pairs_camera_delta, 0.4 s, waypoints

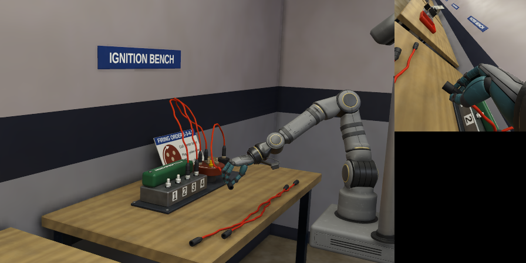R 112 175 1561, -45 88 13, -82 -36 -44, 12, tips 13 25 104, 17 49 106, 3 49 105. Base. Camera 556, 3 -99 -16

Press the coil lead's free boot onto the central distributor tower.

position x=+23 y=-88 z=+18 rotation rx=+19.0 ry=-11.7 rz=+7.8 grip=-12 thumb thumb_x=+2 thumb_y=+21 thumb_z=-7 index index_x=+0 index_y=-14 index_z=-5 middle middle_x=+0 middle_y=-7 middle_z=-3 | base forward=+0 left=+0 turn_left=+0.0
